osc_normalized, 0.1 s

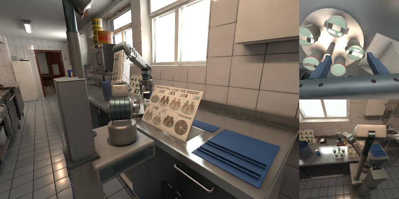R 471 347 176, -9 -8 -99, 44 -90 3, 81. Base. Camera -233 -610 429, 59 76 -25, 79 -62 -3

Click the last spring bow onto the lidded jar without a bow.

[0.126, -0.113, -0.007, 0.007, 0.010, 0.139, -0.47, 0.000, 0.000, 0.000]
